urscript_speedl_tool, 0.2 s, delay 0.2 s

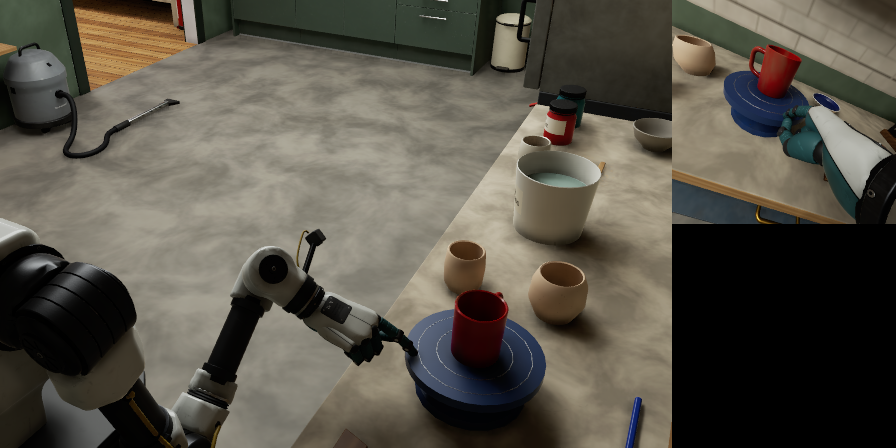R 63 754 811, 37 92 12, 81 -26 -52, 0, tips 33 78 95, 29 111 121, 5 41 64, -10 38 59, -22 37 55. Camera 818, 0 53 85, 100 0 0

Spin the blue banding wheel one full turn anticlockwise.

speedl(in_tool([-0.018, 0.011, 0.000, 0.00, 0.00, 0.00]), a=5)
rq_move(255)
set_thumb([0.000, 0.000, 0.000])
set_index([0.000, 0.000, 0.000])
set_middle([0.000, 0.000, 0.000])
set_ring([0.000, 0.000, 0.000])
set_little([0.000, 0.000, 0.000])
